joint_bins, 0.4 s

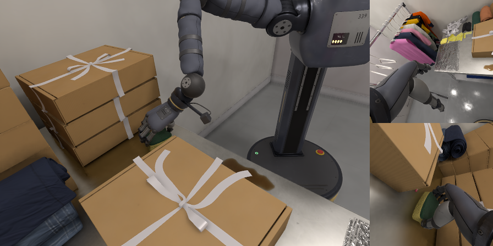R joints -26 114 -14 99 52 -56 82, 398 -668 32, -30 -32 -90, 66 -75 4, 73, tips 15 4 125, 21 92 126, 4 92 125, -12 88 122, -27 89 109. L joints 123 3 -82 80 85 -97 76, 502 -89 381, 0 0 -100, -100 0 0, 96, tips 15 12 123, 21 -106 124, 4 -106 125, -13 -107 122, -28 -104 102. Torso joints 607. Camera 945 -487 498, -79 -12 -60, -8 99 -10

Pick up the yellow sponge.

190 151 72 174 112 149 123 164 129 126 128 128 128 128 128 128 128 128 127 128 128 127 128 128 128 128 128 128 128 128 255 128 128 128 128 128 128 128 128 128 128 128 128 128 128 128 128
